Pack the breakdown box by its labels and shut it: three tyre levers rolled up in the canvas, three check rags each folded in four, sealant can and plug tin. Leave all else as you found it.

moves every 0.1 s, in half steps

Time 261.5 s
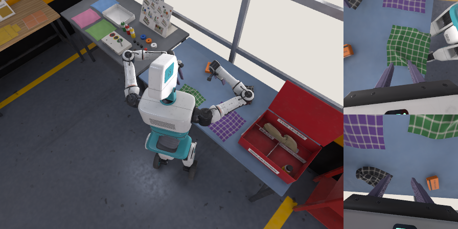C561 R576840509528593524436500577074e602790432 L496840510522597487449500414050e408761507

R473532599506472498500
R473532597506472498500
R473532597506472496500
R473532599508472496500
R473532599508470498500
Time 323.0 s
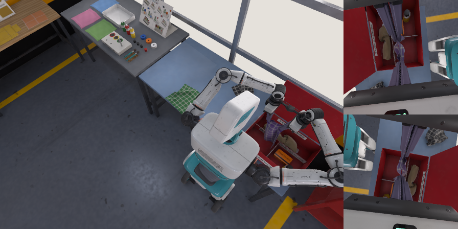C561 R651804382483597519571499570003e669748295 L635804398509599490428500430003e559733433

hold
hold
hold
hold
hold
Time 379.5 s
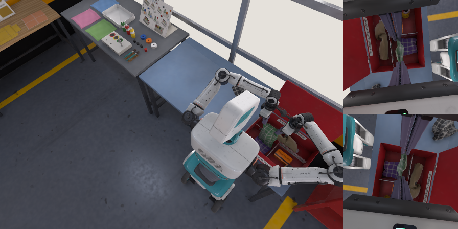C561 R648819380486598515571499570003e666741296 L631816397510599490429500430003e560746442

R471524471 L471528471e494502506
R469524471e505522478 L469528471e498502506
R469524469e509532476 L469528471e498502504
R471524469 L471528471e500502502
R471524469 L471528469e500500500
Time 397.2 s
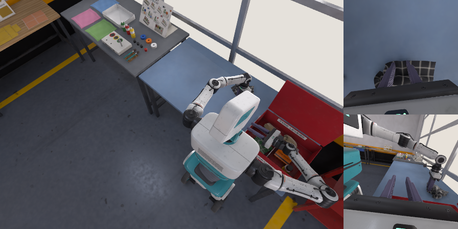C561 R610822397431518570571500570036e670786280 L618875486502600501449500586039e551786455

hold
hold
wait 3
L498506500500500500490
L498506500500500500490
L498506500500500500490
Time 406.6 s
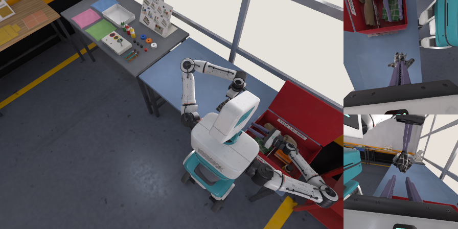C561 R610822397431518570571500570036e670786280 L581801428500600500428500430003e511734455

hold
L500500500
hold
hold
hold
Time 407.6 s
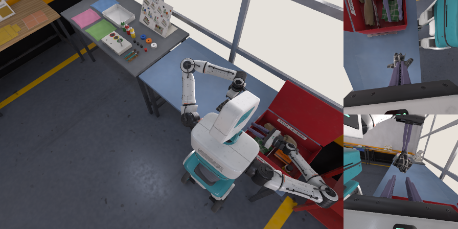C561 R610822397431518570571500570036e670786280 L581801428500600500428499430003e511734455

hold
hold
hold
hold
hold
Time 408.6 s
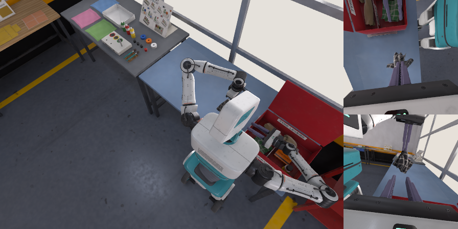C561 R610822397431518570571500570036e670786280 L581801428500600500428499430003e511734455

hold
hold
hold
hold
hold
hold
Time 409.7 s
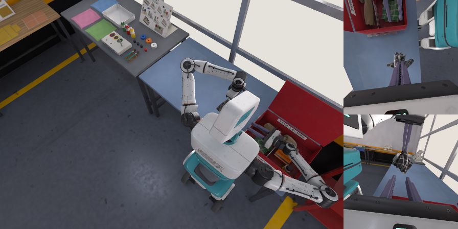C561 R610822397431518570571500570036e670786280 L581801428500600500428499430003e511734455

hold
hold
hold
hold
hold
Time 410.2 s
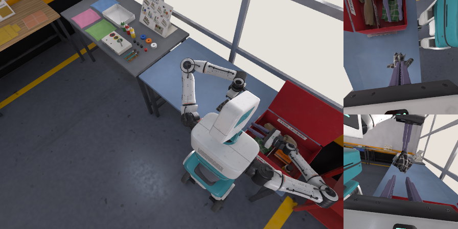C561 R610822397431518570571500570036e670786280 L581801428500600500428499430003e511734455

L502390502e495460472
L502290502e500428448
L498334494
L496454494
L500596504
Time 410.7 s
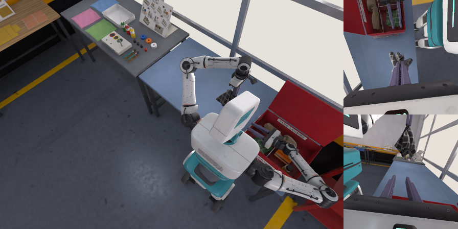C561 R610822397431518570571500570036e670786280 L581775428500600500429500430003e511725448

L502708506e496564548
L498636500500500500500e495538528
L498426498e495476482
L500302498e502438454
L498358494
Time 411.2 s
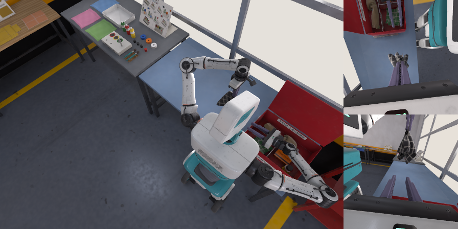C561 R610822397431518570571500570036e670786280 L581773428501600500429500430003e511726450

L500480498
L502622504e495538530
L500716504e496566548
L496600500e497530522
L500386498e497464476
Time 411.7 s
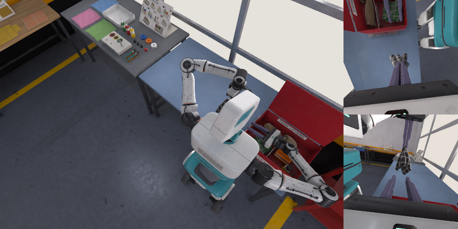C561 R610822398431518570571500570036e670786280 L581793429499600500429499430003e511732454

L500300496e504438454
L496380494
L500512500
L502648506e493544534
L500720502e498566548
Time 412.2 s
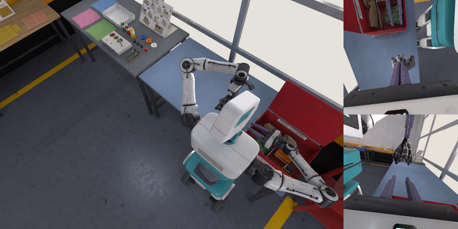C561 R610822397431518570571500570036e670786280 L581792428499600500429500430003e511729452

L496642496
L498526496
L500480498
hold
hold
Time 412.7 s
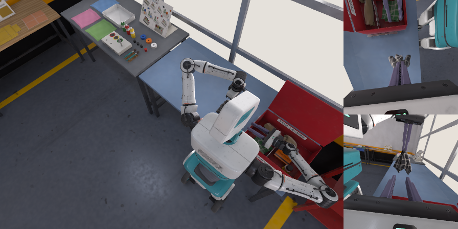C561 R610822397431518570571500570036e670786280 L581801428500600500428500430003e511734455

hold
hold
hold
hold
hold
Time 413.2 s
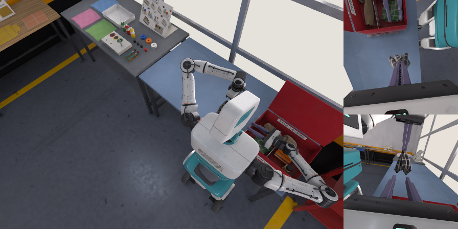C561 R610822397431518570571500570036e670786280 L581801428500600500428500430003e511734455

hold
hold
hold
hold
hold
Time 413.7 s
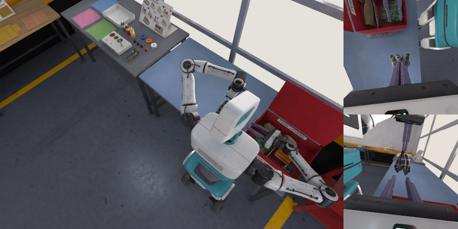C561 R610822397431518570571500570036e670786280 L581801428500600500428500430003e511734455

hold
hold
hold
hold
hold
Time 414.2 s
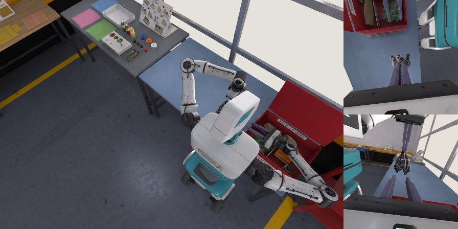C561 R610822397431518570571500570036e670786280 L581801428500600500428500430003e511734455

hold
hold
hold
hold
hold
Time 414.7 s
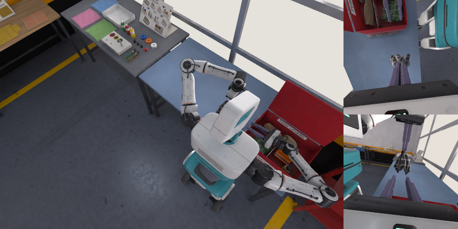C561 R610822397431518570571500570036e670786280 L581801428500600500428500430003e511734455

hold
hold
hold
hold
hold
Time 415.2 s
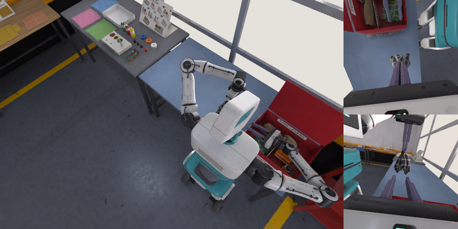C561 R610822397431518570571500570036e670786280 L581801428500600500428500430003e511734455

hold
R490506512500500498540
R481512527498500498540
R471520539494500496540
R464524547494502494540
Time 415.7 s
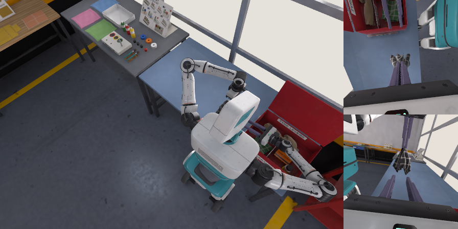C561 R605826404432521570571500570050e672788287 L581801428500600500428500430003e511734455

R460526551494502494540
R462526551494500494529
R462526551494500492500
R464524549494500492500
R471520539494502494500
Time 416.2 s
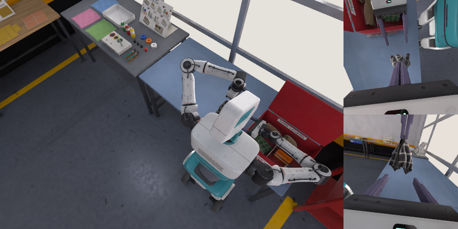C561 R595832418433529568571500570090e674788308 L581801428500600500428500430003e511734455

R481514527
R490506512498500498500
hold
R500500500
hold
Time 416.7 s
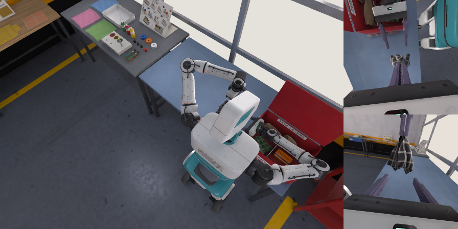C561 R593834420434531568572500570090e674788314 L581801428500600500428500430003e511734455

hold
hold
hold
hold
hold
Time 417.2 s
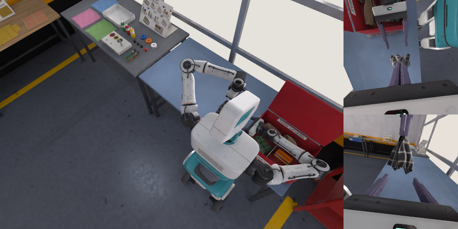C561 R593834420433531568572500570090e674788314 L581801428500600500428500430003e511734455

hold
hold
hold
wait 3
R488502510502500500510
R477504525502500502500
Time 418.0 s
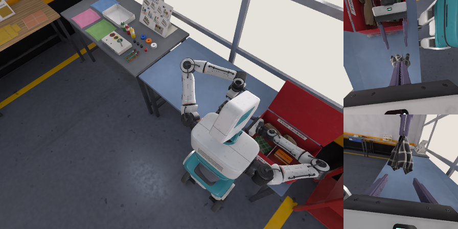C561 R592834421434530568572500570090e674788315 L581801428500600500428500430003e511734455

R465508537502500504500
R459510545
R455512546504502502500
R456510548504502504500
R456510548504500504500
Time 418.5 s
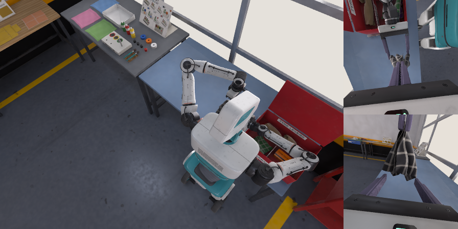C561 R582836432433527569572500570100e669797329 L581801428500600500428500430003e511734455

R457510545
R465508535502500502500
R477504525
R488502512
hold
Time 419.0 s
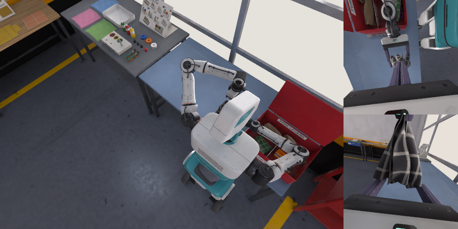C561 R573838442432524569571500570100e663802338 L581801428500600500428500430003e511734455

hold
hold
hold
hold
R500500500500500500497
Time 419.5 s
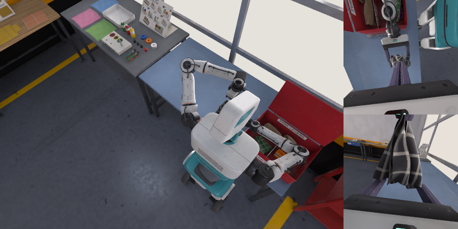C561 R573838442432524569571500570100e663802338 L581801428500600500428500430003e511734455

hold
hold
R500500500500500500497
hold
R500500500500500500497
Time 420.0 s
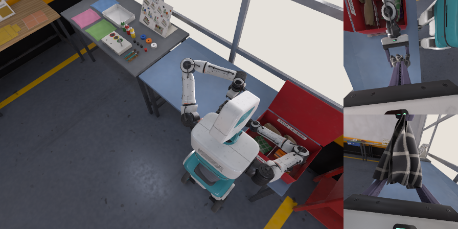C561 R573838442432524569571500570091e663802338 L581801428500600500428500430003e511734455

hold
R500500500500500500497
hold
R500500500500500500497
hold
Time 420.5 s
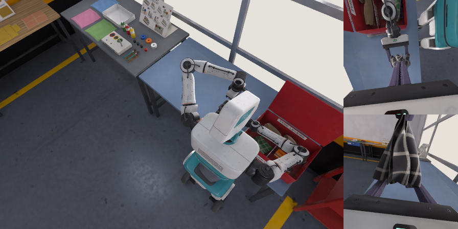C561 R573838442432524569571500570085e663802338 L581801428500600500428500430003e511734455

R500500500500500500497
hold
R500500500500500500497
hold
R500500500500500500497
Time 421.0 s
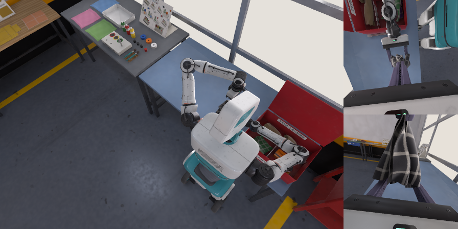C561 R573838442432524569571500570076e663802338 L581801428500600500428500430003e511734455

hold
R500500500500500500497
hold
R500500500500500500497
hold
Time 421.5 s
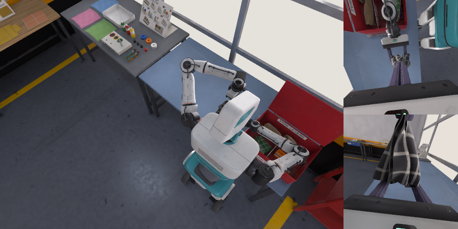C561 R573838442432524569571500570070e663802338 L581801428500600500428500430003e511734455

R500500500500500500497
hold
R500500500500500500497
hold
R500500500500500500497
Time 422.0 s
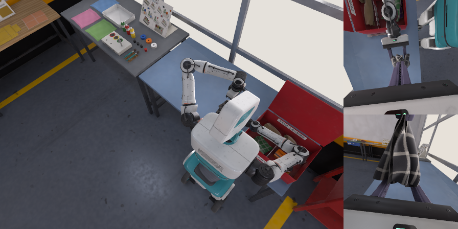C561 R573838442432524569571500570064e663802338 L581801428500600500428500430003e511734455

hold
R500500500500500500497
hold
R500500500500500500497
hold
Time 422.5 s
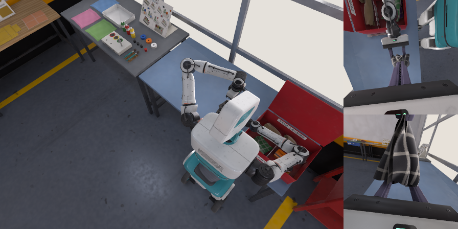C561 R573838442432524569571500570055e663802338 L581801428500600500428500430003e511734455

R500500500500500500497
hold
R500500500500500500497
hold
R500500500500500500497
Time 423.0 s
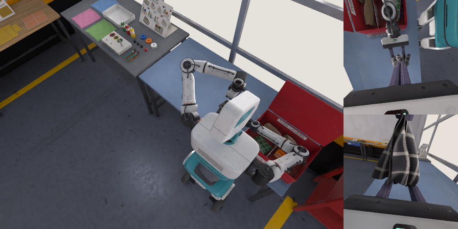C561 R573838442432524569571500570046e663802338 L581801428500600500428500430003e511734455

hold
R500500500500500500497
hold
R500500500500500500497
hold
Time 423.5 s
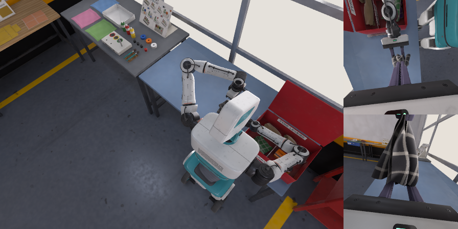C561 R573838442432524569571500570040e663802338 L581801428500600500428500430003e511734455

R500500500500500500497
hold
R500500500500500500497
hold
R500500500500500500497
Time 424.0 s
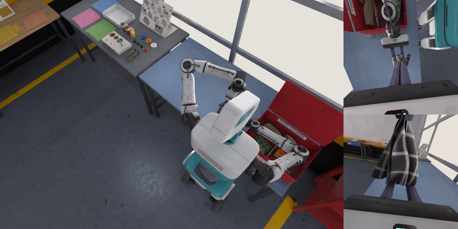C561 R573838442432524569571500570034e663802338 L581801428500600500428500430003e511734455

hold
R500500500500500500497
hold
R500500500500500500497
hold
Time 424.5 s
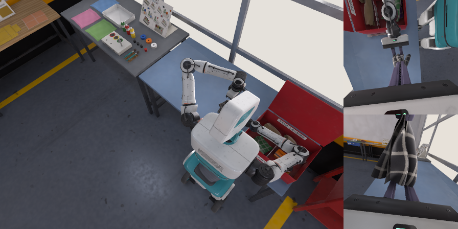C561 R573838442432524569571500570025e663802338 L581801428500600500428500430003e511734455

R500500500500500500497
hold
R500500500500500500497
hold
R500500500500500500497
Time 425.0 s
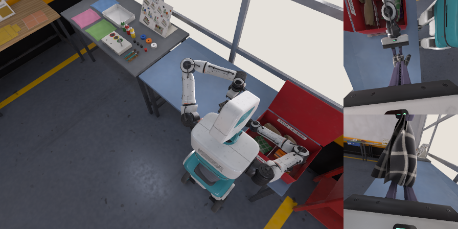C561 R573838442432524569571500570016e663802338 L581801428500600500428500430003e511734455

hold
R500500500500500500497 L498488504496500496500
L494474508492500490500
R500500500500500500497 L492468510490500488500
L494468508490500490500
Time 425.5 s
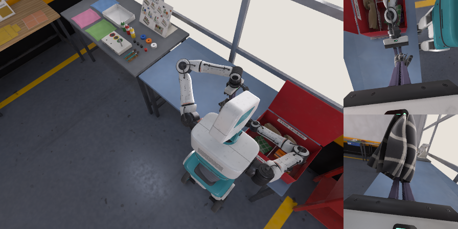C561 R573838442432524569571500570010e663802338 L580796430506600494428500430003e505736456

R500500500500500500497 L494468508490500490500
L494468508492500490500
R500500500500500500497 L494478506494500492500
L498492502
hold
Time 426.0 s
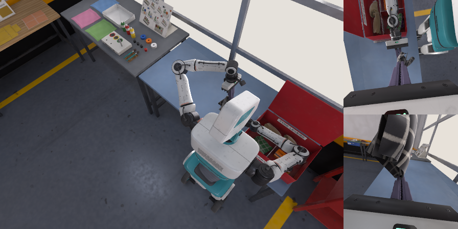C561 R573838442432524569571500570003e663802338 L579790431513598488428501430003e498739457

hold
hold
R500502500500500500509
hold
R500500500
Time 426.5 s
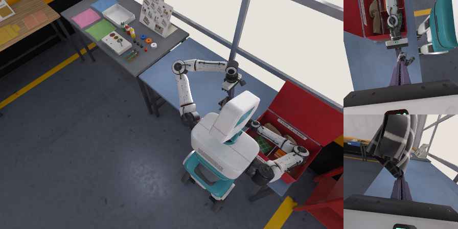C561 R573839442432524569571500570003e663802338 L579790431513598488429500430003e499739457

hold
hold
hold
hold
hold
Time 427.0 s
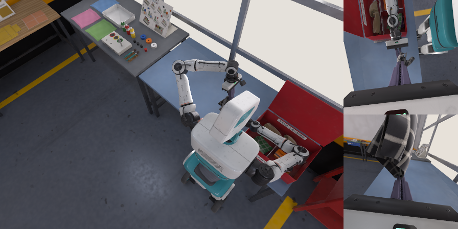C561 R573838442432524569571500570003e663802338 L579790431513598488428500430003e499739457

hold
hold
hold
hold
L500484500502500494500e488494494
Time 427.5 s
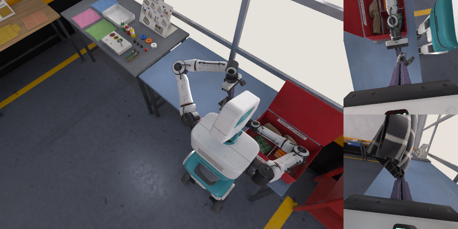C561 R573838442432524569571500570003e663802338 L579790431513598488428501430003e499739457

L500470502502500488500e478494493
L500466502504500486500
L500466500504500486500
L502464500504500486500
L502468502502502488500
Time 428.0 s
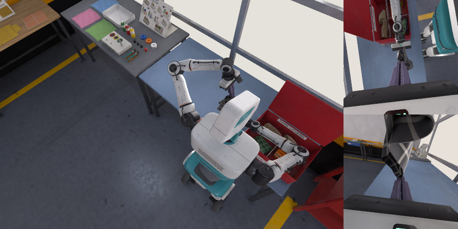C561 R573839442432524569571500570003e663802338 L579780431526596491429513431003e492738455

L500482502
L500494500500500498500
hold
L500500500
hold
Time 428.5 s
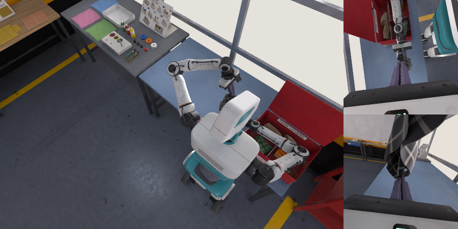C561 R573839442432524569571500570003e663802338 L579779431528596491429514431003e491738455

hold
hold
hold
hold
hold
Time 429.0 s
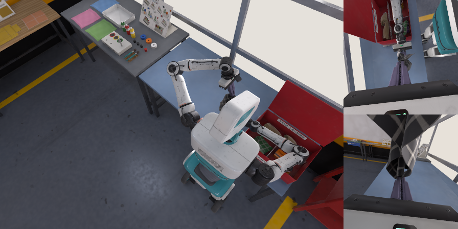C561 R573839442432524569571500570003e663802338 L579779431528596491429514431003e491738455

hold
hold
hold
hold
hold
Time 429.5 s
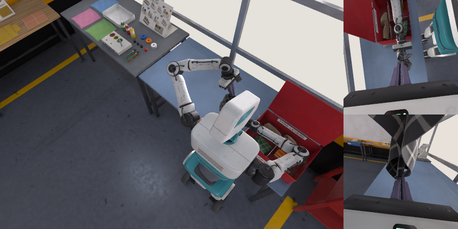C561 R573839442432524569571500570003e663802338 L579779431528596491429514431003e491738455

hold
R500500500500500500533
hold
hold
hold
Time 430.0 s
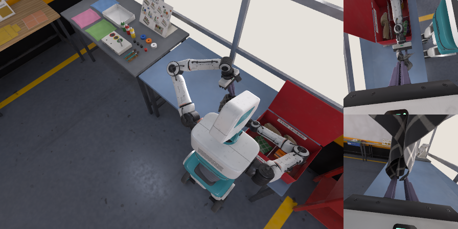C561 R573839442432524569571500570024e663802338 L579779431528596491429514431003e491738455

hold
hold
hold
hold
hold
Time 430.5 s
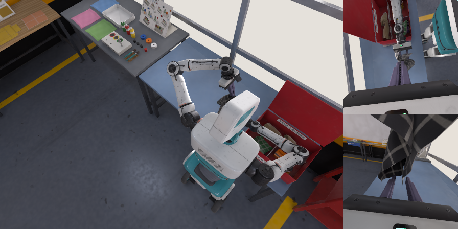C561 R573839442432524569571500570036e663802338 L579779431528596491429514431003e491738455

hold
R512496488 L500504498502500504500
R525494475 L502510496502498508500
R537490463 L504516496502498510500
R542488453 L502524496504500512500
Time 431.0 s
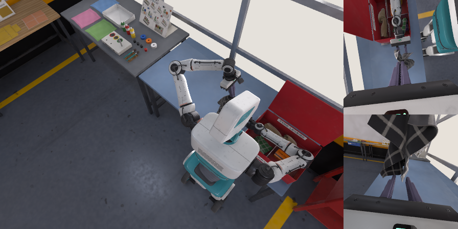C561 R578837437432524569572500570036e666800332 L579781431523597492429511431003e494737455

R546488450 L502528494504500512500
R546486450 L504530494504498512500e526486495
R546484448502500502500e520482433 L504532496502498512500e524488495
R544482449e516482431 L502532496502500510500
R542478449502500502500 L502532496504500510500
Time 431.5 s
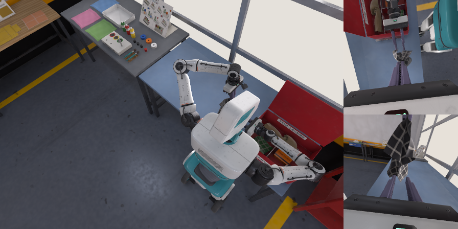C561 R592832421433523570572500569036e672796313 L580790429511599496428506430003e501734455

R538474449502500504500 L502532496504500510500
R538474449504498504500 L502532496502500508500
R538474449504498504500 L502530496502500508500
R534474453504500504500 L502528496502500508500
R531476457 L502526498502498508500
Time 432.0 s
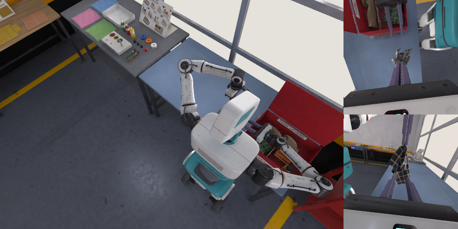C561 R602825407432519571572500569036e672792293 L581799428503600499428501430003e508734455

R525482467502500502500 L502520498502498506500
R517486477502498502500 L502514498502500504500
R510492488
L500502500
hold
